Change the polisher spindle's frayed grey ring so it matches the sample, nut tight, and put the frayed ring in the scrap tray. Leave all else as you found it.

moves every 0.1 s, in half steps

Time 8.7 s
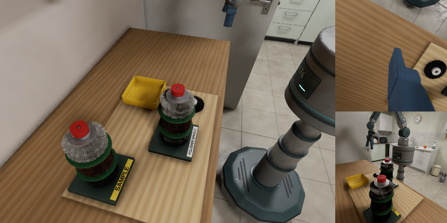C547 R564586451500600500489500401090e613447420

R502498498500500500460
R497494486
R486488467
R476482446500506500500
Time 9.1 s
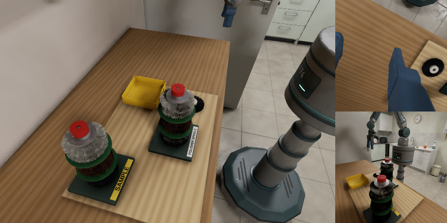C547 R561585447501600500489500401053e613446418

R467478433500514500500
R458476421500522500500
R452476412500528502500
R448478406498534502500
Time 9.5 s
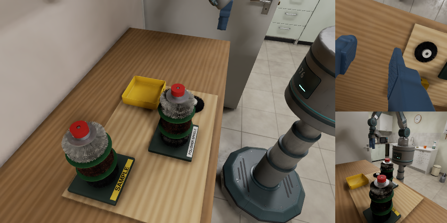C547 R553581432501600501474501403050e611445409

R448480404498538501500
R449482405498542501500
R447486407498544501500
R446486406498546501500
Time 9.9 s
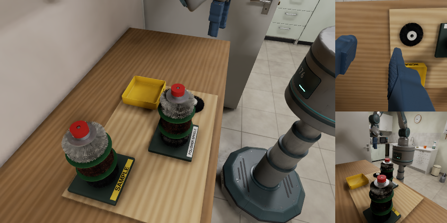C547 R539577410501600500442501419050e607446400

R447486406498546501500
R446488408498546504500
R448492409497546503500
R449492411499544501500
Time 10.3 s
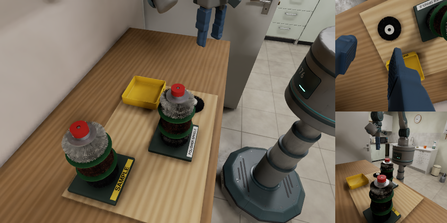C547 R527575389500600500417500444050e602449391

R450496410499544502500
R450498410499542502500
R450498409499538502500
R453502411499534502500
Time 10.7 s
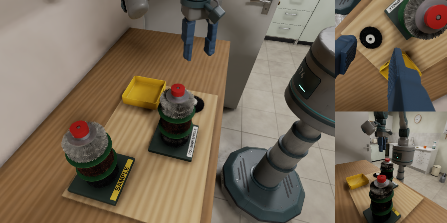C547 R516575370500600500404500471050e594455381

R454506412499532502500
R456510418498524501500
R462512425498512502500
R469516440
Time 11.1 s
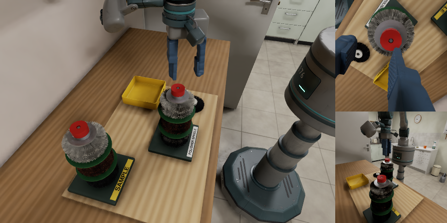C547 R506578352500600500401500486050e587464372

R478520456
R488516474
R497506492
hold
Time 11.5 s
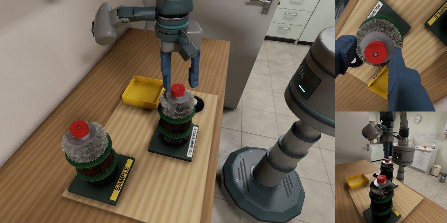C547 R504581347500600500401500485050e584469369

hold
hold
R502498500
hold
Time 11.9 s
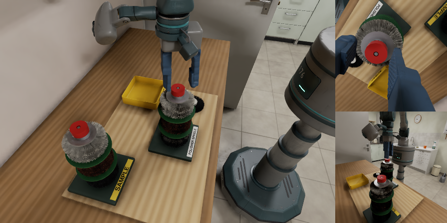C547 R504581347499600500401499485050e584469369

R504496503
R506494503
hold
hold
R502498502
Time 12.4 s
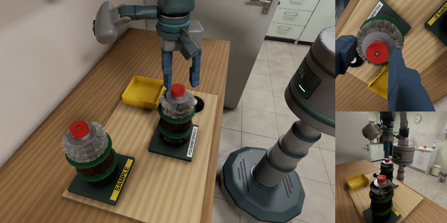C547 R504581347499600500401499485050e584468369

R501500504
R503510510500502500500
R504522515
R507528511
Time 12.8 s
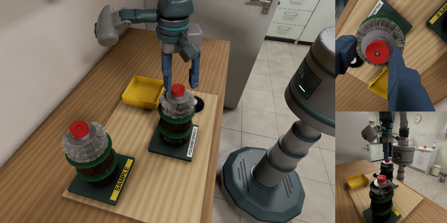C547 R504584349499600500401499486050e583469369

R507524507
R506512503
R504502503
hold
hold
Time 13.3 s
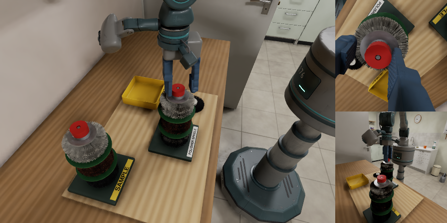C547 R505588349499600500401499486050e582470369

hold
hold
R504496503
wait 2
R502496502500500502460
R502496502500500500460
R504496503500500500460
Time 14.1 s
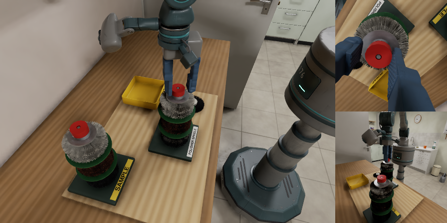C547 R505587349500600500401500486035e583470369

R502498502500500500460
R502498502500500500490
R502498500500484500490
R503498496500458500490
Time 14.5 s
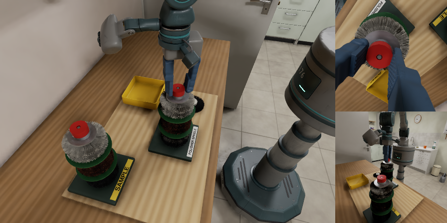C547 R505588349499600500402499482034e583470369

R505498495500440500500
R506498493500434500500
R509498493500422500500
R513498494500404500500
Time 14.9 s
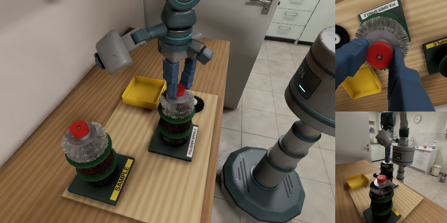C547 R506587347500600499429499430034e583470368

R516498493500392500500
R517498496501390502500
R518498500501390502500
R520498503500390500500
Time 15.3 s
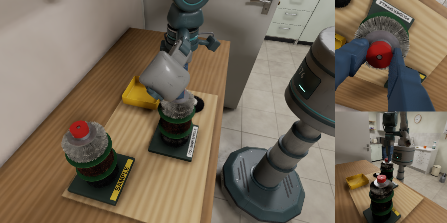C547 R509587346500600499504499400034e585468368

R519498507500390500500
R519498509502392500500
R517498512502392501500
R515498514502390501500
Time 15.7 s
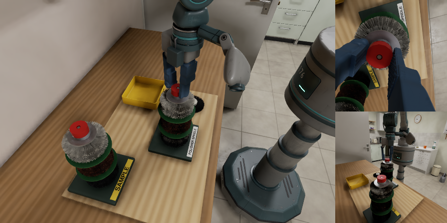C547 R512587347501600499576499435034e586466368

R512498517501390501500
R510498518501392502500
R506498519501392502500
R502498520500390502500
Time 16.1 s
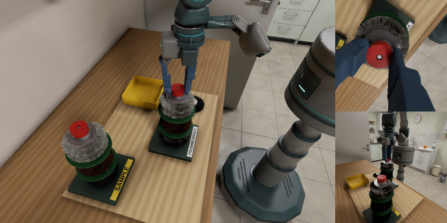C547 R513587350501600499600499502034e587465370

R500498518502390502500
R496498518502390502500
R493498515501390503500
R490498513500392503500
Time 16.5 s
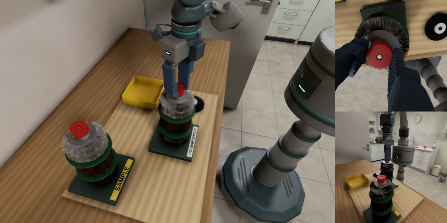C547 R512587353502600501566499576034e586466371

R488498511500392503500
R488498507499392503500
R491498505499420503500
R498498504498464502500
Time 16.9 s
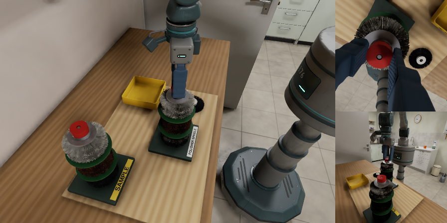C547 R509587354501600501495499600034e585467371

hold
hold
R504498504500500502512
hold
hold
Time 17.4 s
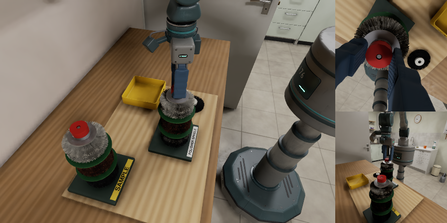C547 R509587355500600501494499600043e585467372

hold
R502496500500506502500
R506496502500528500500
R512496506498554500500
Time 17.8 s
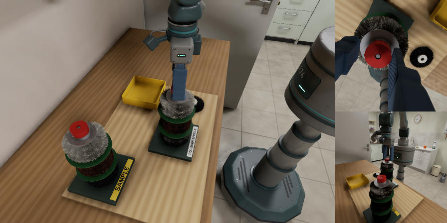C547 R510587355500600501509499600046e585467372

R518496503498582500500
R520496497500600500500
R520498489500608500500
R515498486500610500500
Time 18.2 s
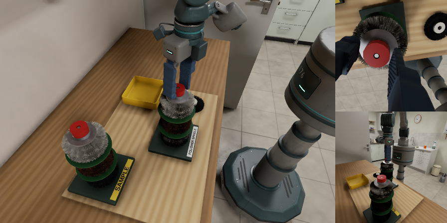C547 R513587353500600501574499567046e587465371

R514498485499612499500
R511498485498612499500
R507496484498612499500
R502496480498612500500
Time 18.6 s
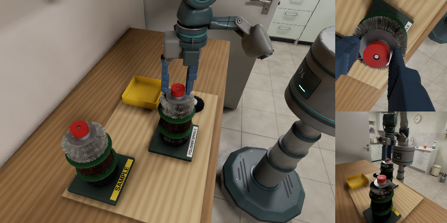C547 R514587350501600500599499489046e587464370

R498498482498612500500
R495498485498612500500
R490496487498612501500
R486496488498610501500
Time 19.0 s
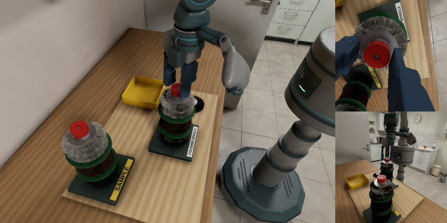C547 R512587346501600500557500418046e586466368

R484498491499610502500
R484498496499612502500
R483498501498612499500
R483496507498612500500
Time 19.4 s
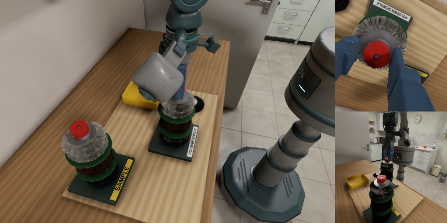C547 R508588345500600499476499403046e584469367

R483498510500610502500
R486496514501610502500
R489496516498612501500
R491496520499612501500
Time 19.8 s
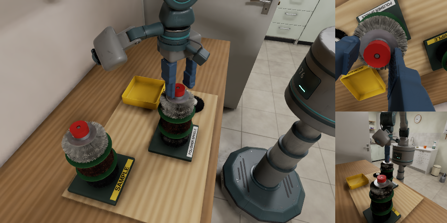C547 R504587348499600499412499453046e583470368

R496498521500612500500
R500498522500610500500
R505498521502608500500
R509496520502604500500
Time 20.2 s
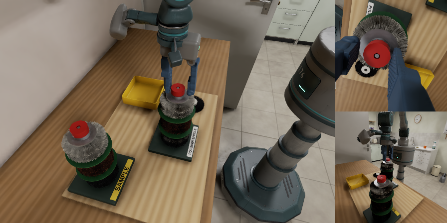C547 R504588352499600500406499533046e582470370

R512496514500586500500
R511496508500562500500
R508498504500532500500
hold
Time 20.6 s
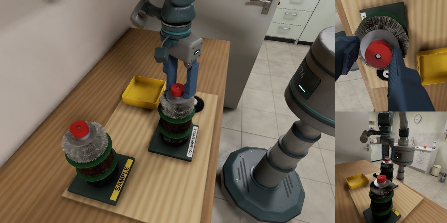C547 R506588353499600500426499567046e583469371

hold
R503496503500498500460
R504496502500500500460
R504496502500500500460
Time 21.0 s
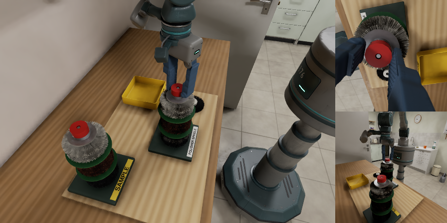C547 R506587353500600500425499567034e583469371

R501496501500500500462
R500496503
R499496499500470500500
R496496493500426500500
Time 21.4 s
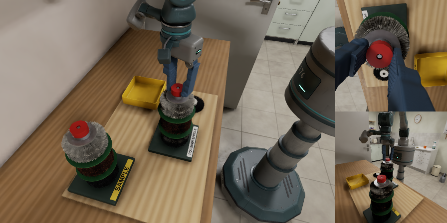C547 R506587352499600500415499553034e583469371

R496496488500396500500
R499496485501388502500
R502496485501388502500
R507496484500390500500
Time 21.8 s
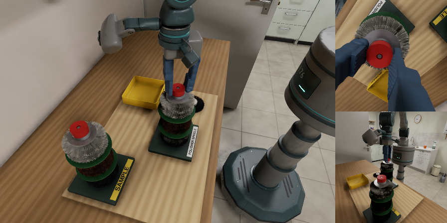C547 R505587349499600500404499473034e583470369

R511496486500390500500
R513496488500388500500
R517496489500388500500
R518496493500388500500
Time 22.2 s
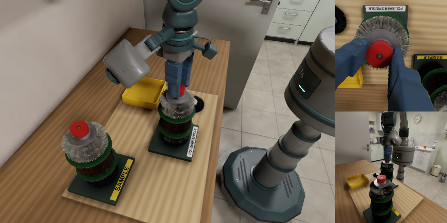C547 R507587346500600499456499410034e584469368

R521496496501388502500
R522496501501388502500
R523496505500388500500
R521496508500390498500
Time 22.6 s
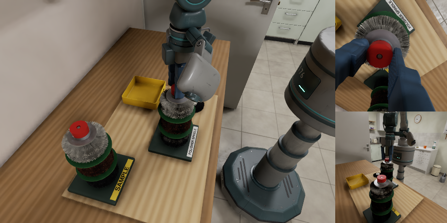C547 R510587346500600499539499408034e586467368

R519496512502390499500
R517496514503388499500
R514496517503388500500
R512496519503390500500
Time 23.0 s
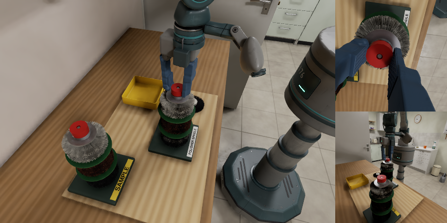C547 R513587348501600499595499468034e587465369

R507496521503390501500
R503496522502388502500
R500496522502388502500
R496496520502388502500
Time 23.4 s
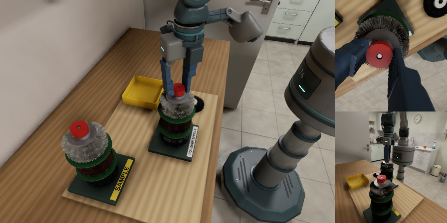C547 R513587351501600500591499540034e587465371

R492496518501388503500
R489496515500388503500
R487496512500390503500
R486496508499390503500
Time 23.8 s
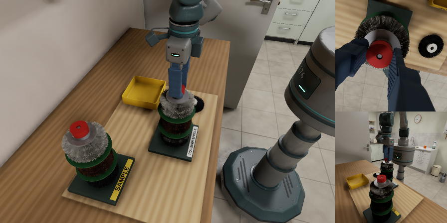C547 R510587354501600501520499598034e585466371

R489496506501418502500
R496496504500464502500
R500496504
R502496504500500502500
hold
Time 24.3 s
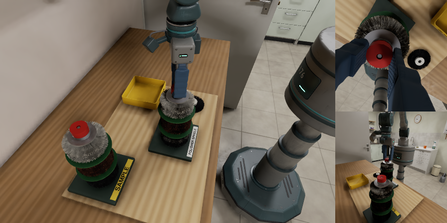C547 R509587354501600501493499600034e585467371

R502496504500500502512
hold
hold
R502498500500502502500
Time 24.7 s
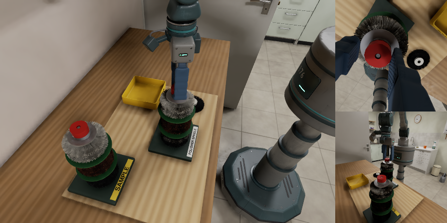C547 R509587355500600501493499600046e585467372

R502498500
R506498502500516500500
R510496507500540500500
R516496506500570500500
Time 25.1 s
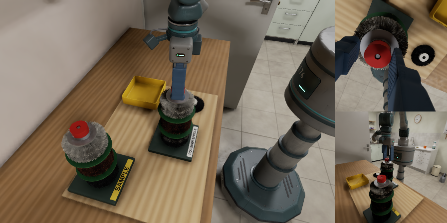C547 R510587355500600501515499599046e585466372

R520496500498592500500
R519498493498604500500
R517498490500610500500
R515498487500612500500
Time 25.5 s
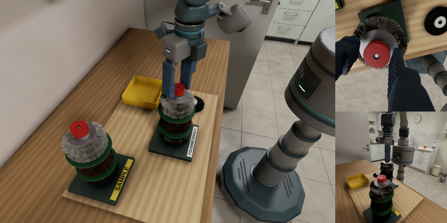C547 R513587354500600501574499567046e587464371

R512496484499612499500
R510496483498612499500
R504498482498612499500
R500498482498612500500
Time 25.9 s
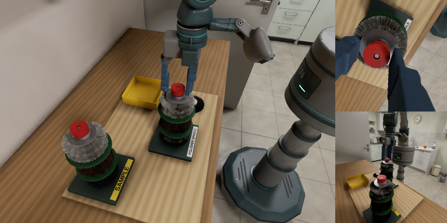C547 R514587349501600501599499489046e587464369

R496498482498612500500
R492496484498612501500
R488496488498610501500
R486498491499610501500
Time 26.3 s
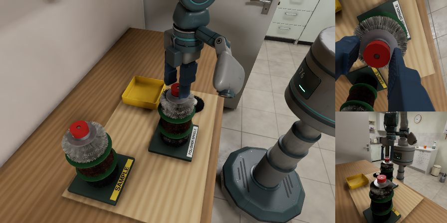C547 R512587346500600500558500418046e586466368

R485498494499612502500
R483496499498612499500
R481496503498612500500
R482498508500610502500
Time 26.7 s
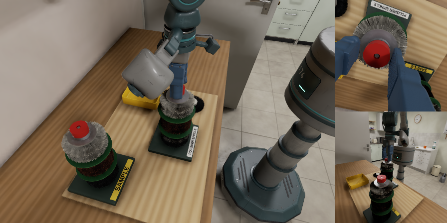C547 R507587345500600499467499406046e584469367

R484498512500610502500
R487496515499612503500
R491496517498612501500
R493496520500612500500
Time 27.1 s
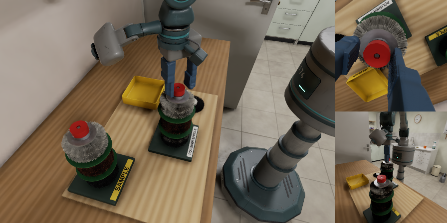C547 R504587348499600499412499453046e583470369

R498498521502610501500
R502498521502610501500
R507496520500608500500
R511496519500596500500
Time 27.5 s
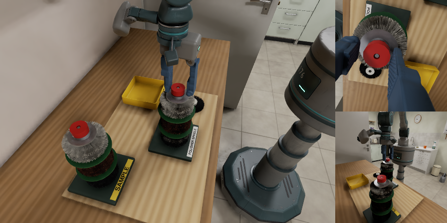C547 R504587352499600500409499542046e583470370

R513498512500574500500
R510498506500546500500
hold
R503496500501504502500
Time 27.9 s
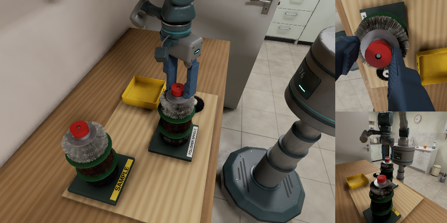C547 R506587353499600500425499566046e583469371

hold
hold
R503498503500498500460
R503498503500498500460
